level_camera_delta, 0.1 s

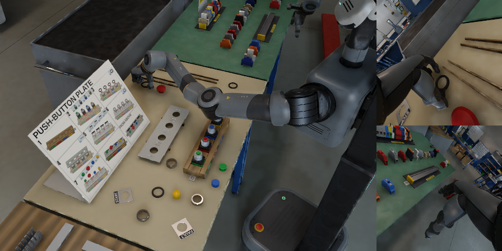R 509 839 1496, 0 100 0, 12 0 99, 96, tips 17 -13 122, 29 106 123, 6 107 125, -18 107 121. L -204 988 1258, -1 100 1, 73 2 -68, 30, tips 17 -14 108, 27 -78 109, 6 -44 75, -13 -40 67. Base. Camera 991, 0 71 71, 100 0 0

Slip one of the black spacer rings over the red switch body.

R500500500 L500502500500500500501t500500501i500500500m500500500r500500501 B500500500
